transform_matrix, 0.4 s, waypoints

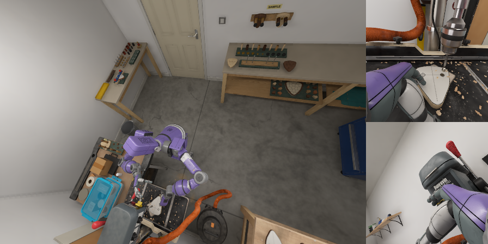R 425 92 529, 13 99 -8, 85 -7 53, 96, tips 15 -12 123, 22 105 124, 4 107 125, -13 107 122. L 519 133 236, 7 -58 -81, -98 -18 5, 56, tips 15 2 124, 14 -94 125, 6 -43 74, -10 -40 66. Base. Camera 180 548 1553, -30 -31 -90, -30 93 -21
right matrix: -0.516 0.847 0.127 0.425 0.133 -0.068 0.989 0.092 0.846 0.527 -0.078 0.529; gripper: 0.096; thumb: 0.015 -0.012 0.123; index: 0.022 0.105 0.124; middle: 0.004 0.107 0.125; ring: -0.013 0.107 0.122
left matrix: 0.180 -0.981 0.066 0.519 -0.790 -0.184 -0.585 0.133 0.586 0.053 -0.809 0.236; gripper: 0.056; thumb: 0.015 0.002 0.124; index: 0.014 -0.094 0.125; middle: 0.006 -0.043 0.074; ring: -0.010 -0.040 0.066
base: 0.000 0.000 0.000

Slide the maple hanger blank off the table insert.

right matrix: -0.295 0.944 0.148 0.430 0.201 -0.090 0.975 0.089 0.934 0.318 -0.163 0.436; thumb: 0.015 -0.013 0.123; middle: 0.004 0.106 0.125; ring: -0.012 0.107 0.122
left matrix: 0.081 -0.997 -0.003 0.566 -0.792 -0.063 -0.607 0.180 0.605 0.052 -0.795 0.236; gripper: 0.065; thumb: 0.015 0.008 0.124; index: 0.015 -0.101 0.125; middle: 0.006 -0.043 0.075; ring: -0.010 -0.041 0.066
